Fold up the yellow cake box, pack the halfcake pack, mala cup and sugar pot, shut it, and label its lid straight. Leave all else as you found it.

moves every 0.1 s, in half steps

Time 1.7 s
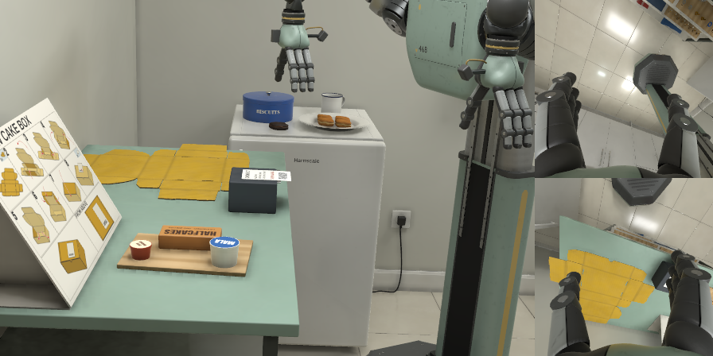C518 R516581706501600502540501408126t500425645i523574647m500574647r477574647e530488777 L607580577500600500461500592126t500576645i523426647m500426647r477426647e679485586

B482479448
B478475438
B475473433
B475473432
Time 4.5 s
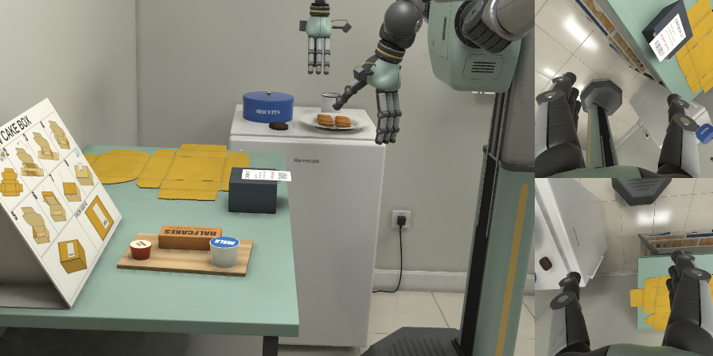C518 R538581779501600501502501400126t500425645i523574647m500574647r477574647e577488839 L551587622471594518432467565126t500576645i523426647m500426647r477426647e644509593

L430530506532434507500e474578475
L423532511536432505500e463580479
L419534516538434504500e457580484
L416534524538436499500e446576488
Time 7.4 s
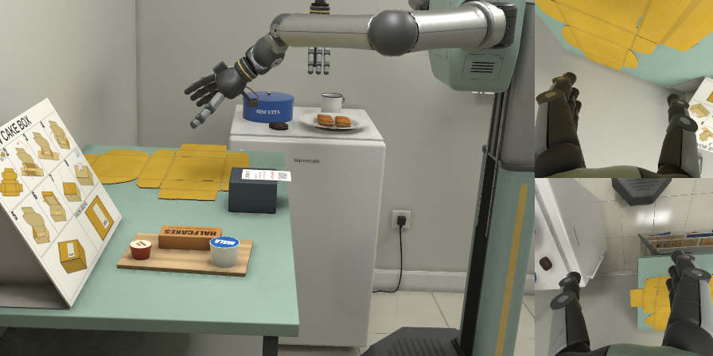C518 R538581779501600501502501400126t500425645i523574647m500574647r477574647e577487839 L456596677424564508511525404126t500576645i523426647m500426647r477426647e566539619

hold
hold
L504496501
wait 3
R455508490493516512500t500503500i500497500m500497500r500497500
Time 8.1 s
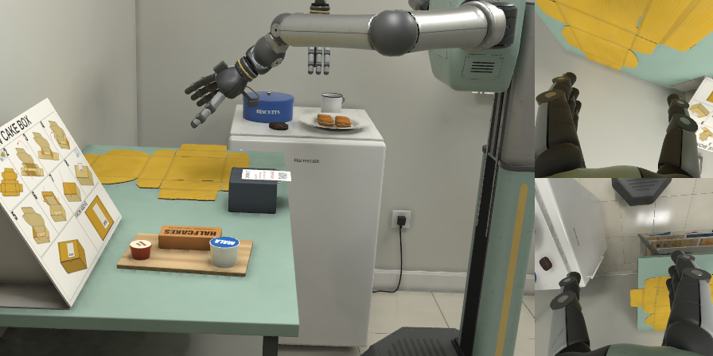C518 R538581779501600501502501400126t500425645i523574647m500574647r477574647e577487839 L457596677424564508511525404126t500576645i523426647m500426647r477426647e566539619

R407520479484530523500t500506500i500494500m500494500r500494500
R390526479480534525500t500509500i500491500m500491500r500491500
R390524479478536526500t500510500i500490500m500490500r500490500e473536499 L497504500t500498500i500502500m500502500r500502500
R391524477476536527500t500510500i500490500m500490500r500490500e473538499 L480534497t500495500i500505500m500505500r500505500
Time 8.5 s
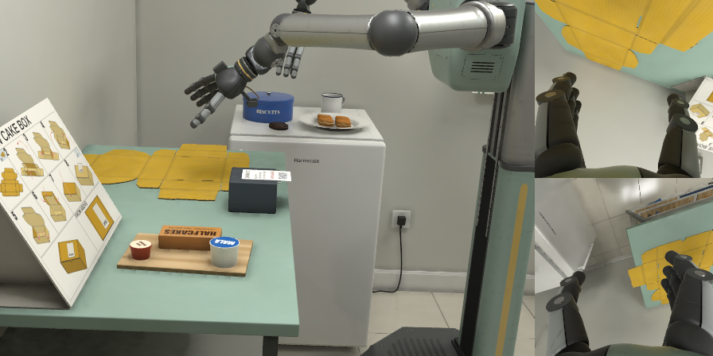C518 R515587774482598490479486403113t500434646i523564647m500564647r477564647e571495839 L456596677424564508511525404126t500575645i523427647m500427647r477427647e566539619

R393522475475534526500t500508499i500489499m500489499r500489499e471544498 L461566495t500495500i500505500m500505500r500505500
R390524476472534524500t500506499i500490499m500490499r500490499e468550498 L449580494t500496500i500504500m500504500r500504500
R387526476469534524500t500506500i500496500m500496500r500496500e468556498 L446582494t500495502i500502501m500502501r500502501
R387526479469534524500t500507500i500497500m500497500r500497500e468558493 L445582496499500502500t500501500i500501500m500501500r500501500
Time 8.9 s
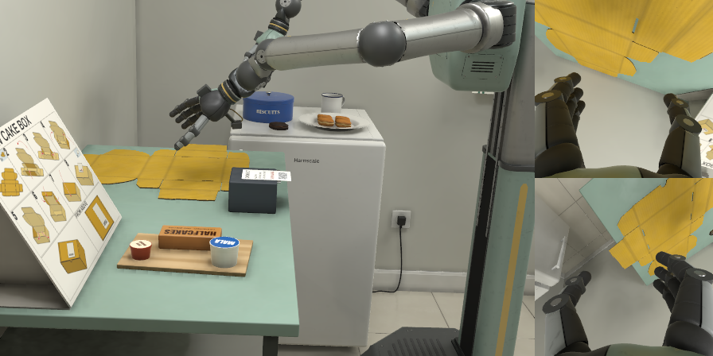C518 R490592768461590478460462417093t500442645i523553646m500553646r477553646e565504838 L445613676424565508512525404120t500570645i523432647m500432647r477432647e561547627

R390524479467532523500t500499500i500497500m500497500r500497500e469562491 L450580497t500499500
R391524477464530520500t500507501i500492500m500492500r500492500e469566488 L458570495t500493502i500504501m500504501r500504501
R393524478464528520500t500500499i500499500m500499500r500499500e468570483 L468560496t500500499i500500499m500500499r500500499
R391526477463528519500t500504499e467574474 L480550497t500498500i500501500m500501500r500501500
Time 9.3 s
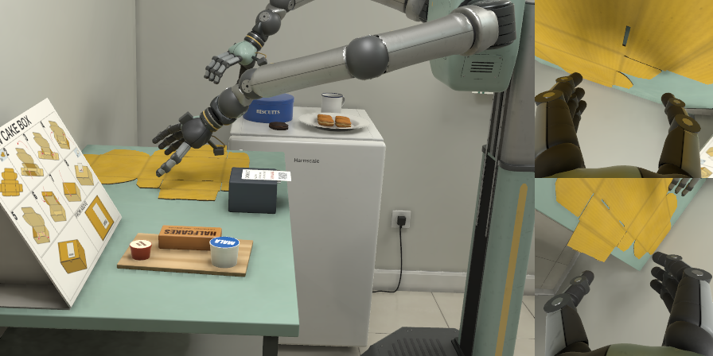C518 R465597763443576469450438439084t500446646i523548646m500548646r477548646e559518836 L435629675424564507511524404114t500566647i523434647m500434647r477434647e556556639

R390526476460526519500i500503500m500503500r500503500e466580466 L491540498t500503498i500498499m500498499r500498499
R390526476458524518500e466586456 L498530499t500502499
R395532479459522517500e469592448 L503522500
R424552487474514510500 L504510501
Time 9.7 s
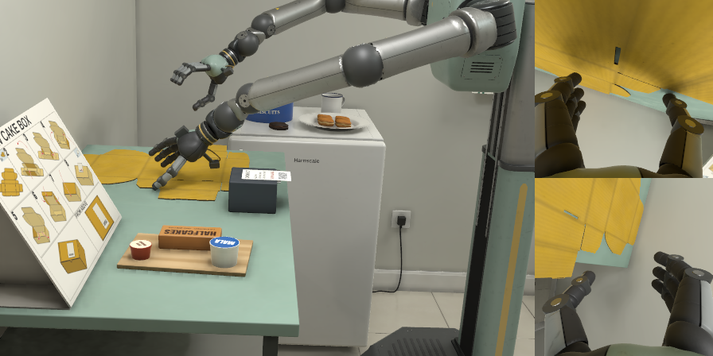C518 R440603758428558461451418470085t500448645i523550646m500550646r477550646e552535827 L434637675424564507511524404118t500569645i523433647m500433647r477433647e555560644

R454572497
R470578502
R475576503
R480564500
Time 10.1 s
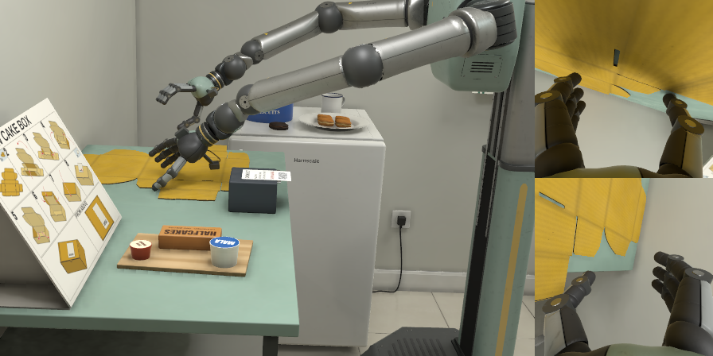C518 R431620758427555460452416474085t500448645i523550646m500550646r477550646e549549817 L434637675423564507511524404118t500569645i523433647m500433647r477433647e555560644

R487554500
R494542501
R500534500
R502524501
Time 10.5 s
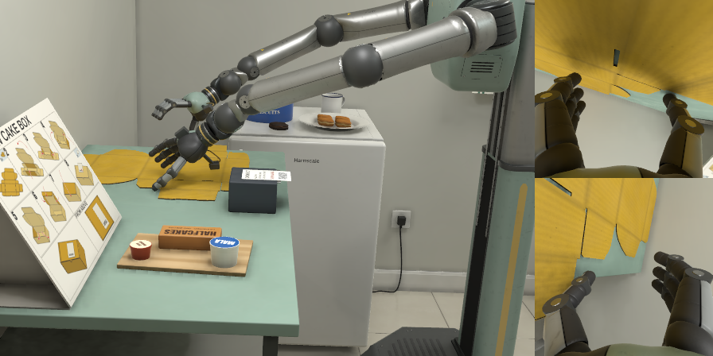C518 R429630758426555460452416474085t500448645i523550646m500550646r477550646e549558810 L434637675424564507511524404118t500569645i523433646m500433647r477433647e555560644

R504518501
hold
R504504501t500497500
L503500500
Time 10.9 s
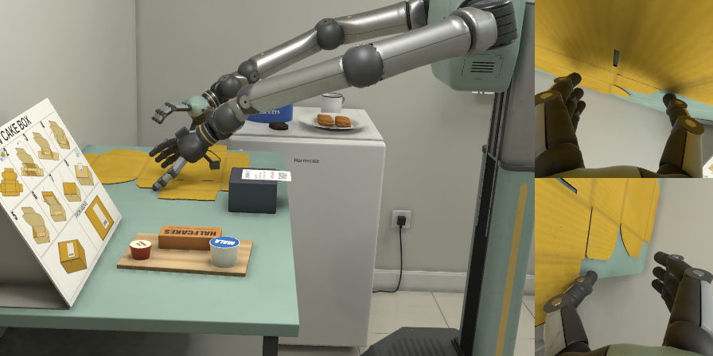C518 R429632758426554460452416474082t500451645i523550646m500550646r477550646e549560808 L434637675424564507511524404118t500569645i523433647m500433647r477433647e555561644

Rt500495500
R504502501t500494500 L506500502
R509498505t500493501 L517500513t500501499
R516496512t500492500i500501500m500501500r500501500e499490514 L530500526
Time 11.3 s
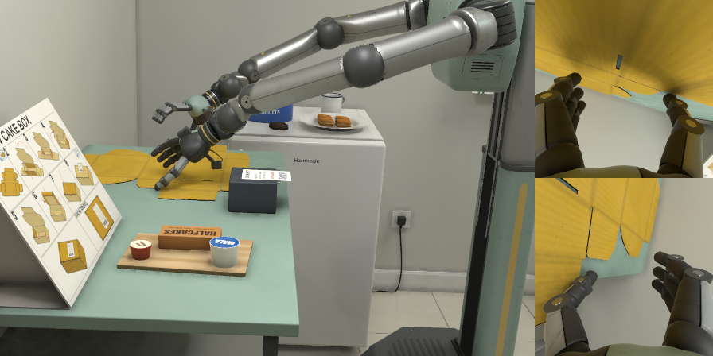C518 R429632759426554460452416474083t500450645i523551646m500551646r477551646e549559809 L436637676424564507511524404119t500569645i523433646m500433647r477433647e556560643

R516496528501498498500t500492500 L529500538
R517498541502494497500t500491500 L520498546
R515498549502492497500i500501500m500501500r500501500 L515500552
R513500548501492496500t500493499 L514500551t500499501
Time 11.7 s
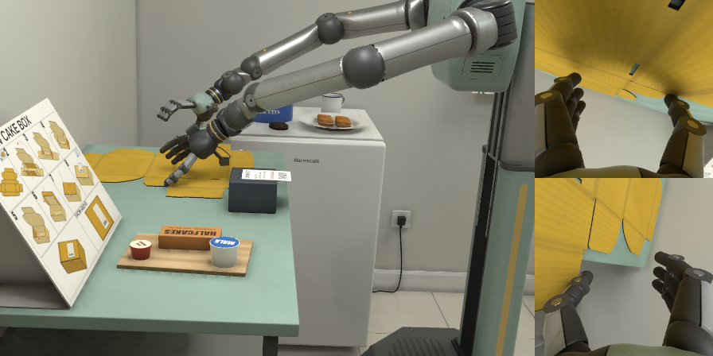C518 R432632767429557458452417471091t500443645i523551646m500551646r477551646e550556816 L440637686424564507512524404120t500571644i523433646m500433647r477433647e556561643

R512498547501492498500i500501500m500501500r500501500 L514500551
R514496544501492498500t500501500i500501500m500501500r500501500 L515500549
R514496541501494498500t500504500 L514500544t500497501
R512496534501496498500 L512500540
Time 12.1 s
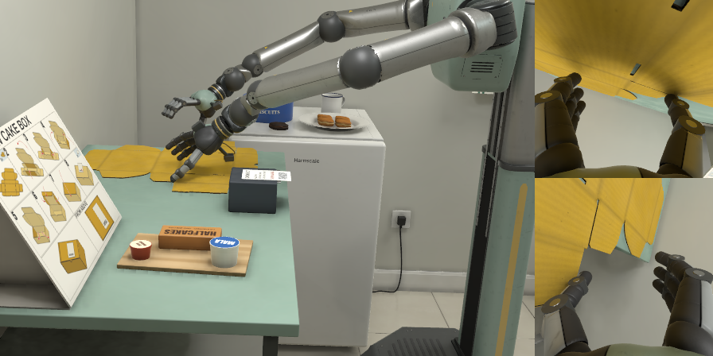C518 R435632776432558455452418468091t500443645i523552647m500552647r477552647e552555823 L442637696424564507511524403120t500571644i523433646m500433647r477433647e555562647

R507498520t500503500 L507500523t500496501
L504500508
Lt500496502
hold
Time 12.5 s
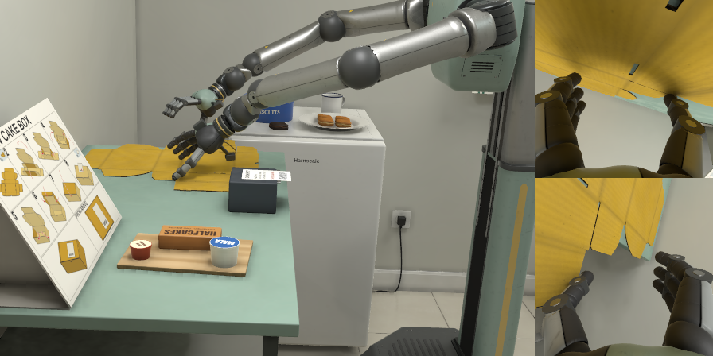C518 R435632778433558454452419467090t500445645i523552647m500552647r477552647e552555824 L443637697424564506512523403119t500570645i523433646m500433646r477433647e555562648

R504496498
hold
R513498500501496498500t500499500i500502500m500502500r500502500 L515500504e498496499
R531498496504488495500 L538500509503498500500
